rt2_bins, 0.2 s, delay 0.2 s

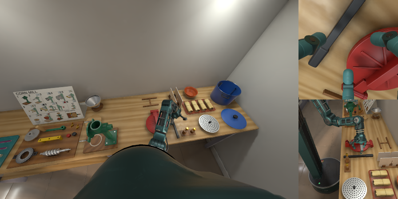R 440 -280 74, 0 1 -100, -7 100 1, 73, tips 0 -44 153, 39 22 153, -39 23 152. Base. Camera 104 -17 823, 60 -13 -79, -22 -98 0

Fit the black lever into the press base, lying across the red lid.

0 128 127 128 128 128 126 130 128 128 128 128 128 128 128 128 128 128 128 128
